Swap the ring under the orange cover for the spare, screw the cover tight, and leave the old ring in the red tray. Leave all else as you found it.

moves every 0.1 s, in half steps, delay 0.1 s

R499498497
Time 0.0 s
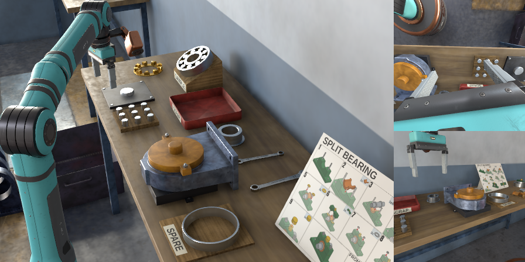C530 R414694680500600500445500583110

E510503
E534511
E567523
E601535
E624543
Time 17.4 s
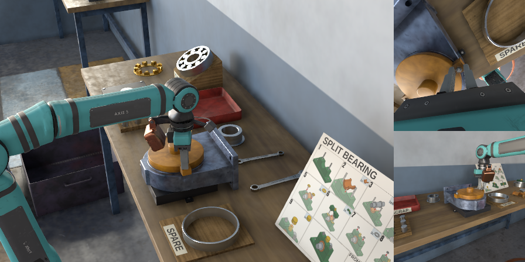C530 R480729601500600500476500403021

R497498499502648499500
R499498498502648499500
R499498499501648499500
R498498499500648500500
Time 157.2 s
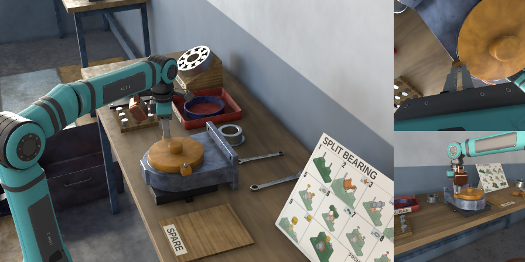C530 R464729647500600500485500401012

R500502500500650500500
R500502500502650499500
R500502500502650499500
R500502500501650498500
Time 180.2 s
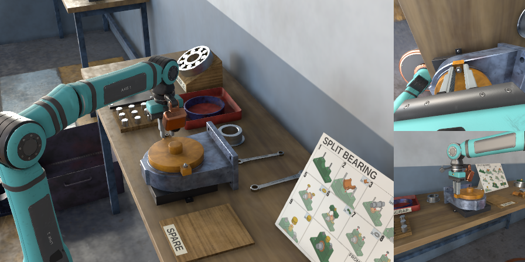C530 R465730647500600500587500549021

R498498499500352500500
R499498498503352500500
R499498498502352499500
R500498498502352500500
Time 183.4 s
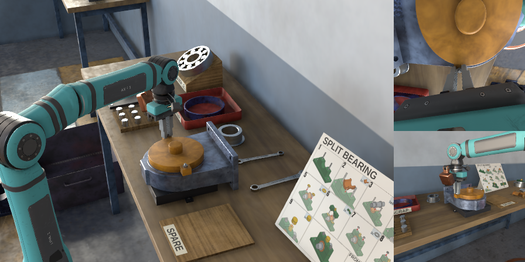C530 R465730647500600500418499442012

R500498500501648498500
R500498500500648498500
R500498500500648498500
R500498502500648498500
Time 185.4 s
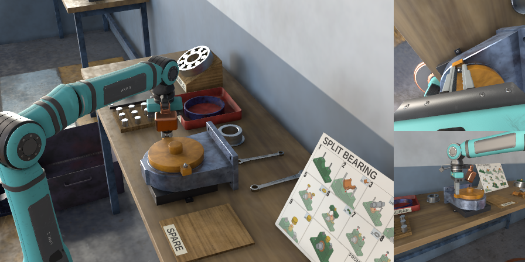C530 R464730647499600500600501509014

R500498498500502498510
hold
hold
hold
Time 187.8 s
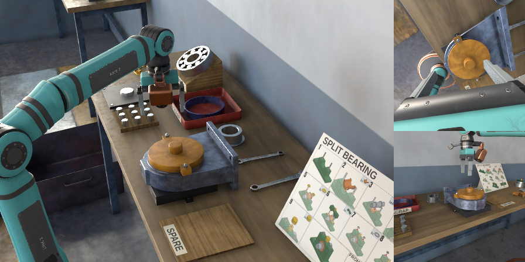C530 R464701634500600500600500508110

done
